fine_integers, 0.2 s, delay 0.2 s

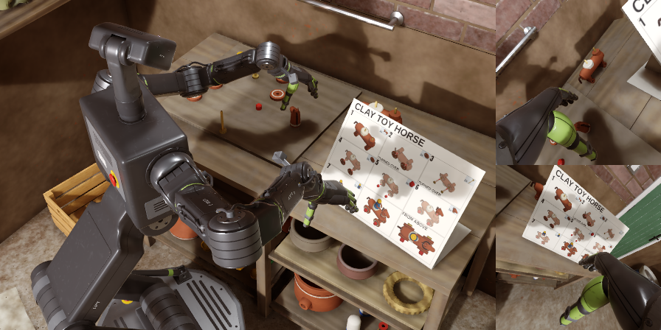R 355 -349 196, 0 0 -100, 100 0 0, 96, tips 15 -12 123, 21 106 124, 4 106 125, -13 107 122, -28 104 102. L 576 84 170, 0 0 -100, -100 0 0, 96, tips 15 12 123, 21 -106 124, 4 -106 125, -13 -107 122, -28 -104 102. Base. Camera -313 -1133 1359, 36 62 -70, 85 -52 -3
35491,-34935,19567,-22194,-22176,-12,9600,1495,-1202,12307,2111,10563,12424,395,10632,12533,-1254,10667,12163,-2815,10435,10223,57595,8365,17046,22214,-22208,-65,9600,1504,1196,12309,2111,-10564,12424,399,-10617,12530,-1256,-10692,12153,-2815,-10436,10223,0,0,0

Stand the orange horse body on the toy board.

35416,-34886,19623,-22195,-22179,-14,9600,1492,-1200,12307,2112,10562,12425,393,10631,12533,-1256,10666,12164,-2816,10434,10224,57525,8423,17098,22218,-22208,-63,9600,1501,1195,12310,2112,-10563,12425,399,-10617,12531,-1257,-10692,12153,-2816,-10436,10223,826,-1624,-264
